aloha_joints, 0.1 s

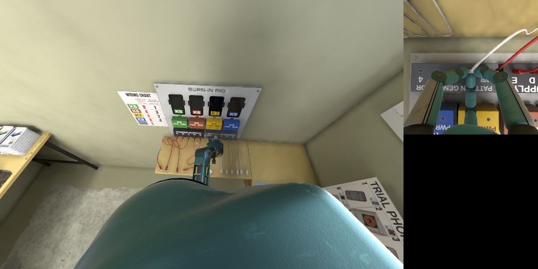R joints 36 -1 96 -38 -64 -35, 434 -328 111, 71 -50 -50, 70 57 43, 1, tips 0 -14 152, 11 7 152, 0 0 144. Torso joints 774. Base. Head -30 57. Camera 91 -35 855, 47 -27 -84, -49 -87 0
[0.624, -0.009, 1.677, -0.663, -1.112, -0.609, 0.01, 0.000, -0.014, 0.152, 0.011, 0.007, 0.152, 0.000, 0.000, 0.144, 0.774, 0.000, 0.000, 0.000, -0.516, 1.001]

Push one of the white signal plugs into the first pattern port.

[0.625, -0.019, 1.689, -0.663, -1.111, -0.607, 0.07, 0.000, 0.009, 0.139, -0.017, -0.010, 0.130, 0.011, -0.006, 0.135, 0.774, 0.000, 0.000, 0.000, -0.515, 1.000]
